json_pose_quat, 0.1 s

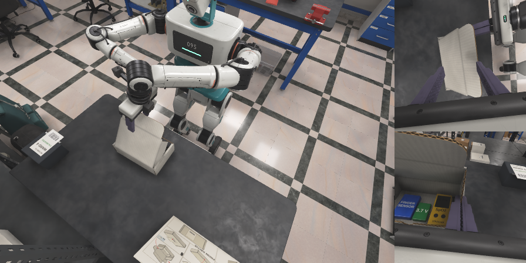R 540 -103 104, 88 1 -48, 1 -100 0, 2. L 555 15 259, 0 -26 -97, -100 -1 0, 75. Base. Camera 809 375 847, -48 -22 -85, -50 86 6
{"right": {"position": [0.540, -0.103, 0.104], "rotation": [0.004, -0.859, -0.003, -0.512], "gripper": 0.002}, "left": {"position": [0.555, 0.015, 0.259], "rotation": [0.093, 0.706, -0.696, 0.094], "gripper": 0.075}, "base": [0.000, 0.000, 0.000]}

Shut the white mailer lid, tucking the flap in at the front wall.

{"right": {"rotation": [0.006, -0.857, -0.002, -0.514], "gripper": 0.000}, "left": {"position": [0.557, 0.014, 0.237]}}
